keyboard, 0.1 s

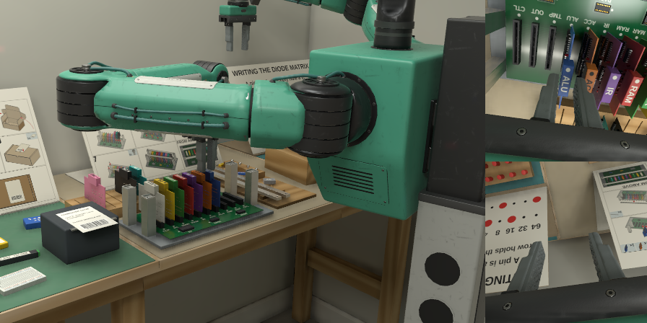R -9 202 1852, 1 100 0, -74 1 -68, 50. L -71 427 1362, 0 100 0, -74 0 -67, 18. Base. Camera 549, 1 29 96, 100 -3 0

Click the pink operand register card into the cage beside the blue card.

L> a11 r4
